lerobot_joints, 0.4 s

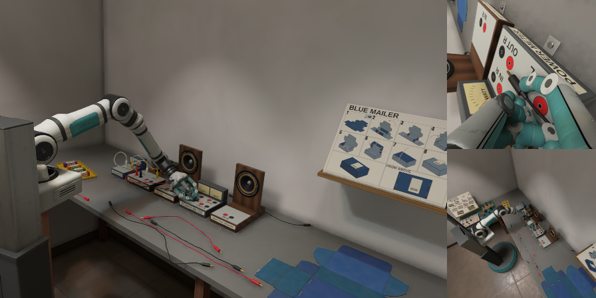R joints 15 67 75 -71 61 -8, 624 -360 52, -14 -82 -56, 65 35 -67, 26, tips 0 24 109, 13 -8 146, -16 -18 82, -11 10 145, -16 -5 147. Torso joints 704. Base. Camera -771 -934 787, 91 29 -30, 33 -94 9
{"j1.pos": 14.6, "j2.pos": 67.3, "j3.pos": 75.4, "j4.pos": -71.3, "j5.pos": 60.6, "j6.pos": -8.0, "grip.pos": 16, "thumb_x.pos": 0.0, "thumb_y.pos": 23.5, "thumb_z.pos": 109.1, "index_x.pos": 12.8, "index_y.pos": -7.9, "index_z.pos": 146.1, "middle_x.pos": -15.6, "middle_y.pos": -18.4, "middle_z.pos": 81.5, "ring_x.pos": -11.3, "ring_y.pos": 10.1, "ring_z.pos": 145.3, "little_x.pos": -15.7, "little_y.pos": -5.2, "little_z.pos": 146.8, "t1.pos": 704.1, "forward.pos": 0.0, "left.pos": 0.0, "turn_left.pos": 0.0}

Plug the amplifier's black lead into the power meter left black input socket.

{"j1.pos": 14.7, "j2.pos": 67.7, "j3.pos": 75.2, "j4.pos": -71.5, "j5.pos": 60.5, "j6.pos": -7.7, "grip.pos": 21, "thumb_x.pos": 0.0, "thumb_y.pos": 28.3, "thumb_z.pos": 99.9, "index_x.pos": 24.2, "index_y.pos": 0.8, "index_z.pos": 148.4, "middle_x.pos": -12.2, "middle_y.pos": -16.5, "middle_z.pos": 92.8, "ring_x.pos": -5.9, "ring_y.pos": 23.8, "ring_z.pos": 149.4, "little_x.pos": -15.4, "little_y.pos": -5.0, "little_z.pos": 146.6, "t1.pos": 703.6, "forward.pos": 0.0, "left.pos": 0.0, "turn_left.pos": 0.0}
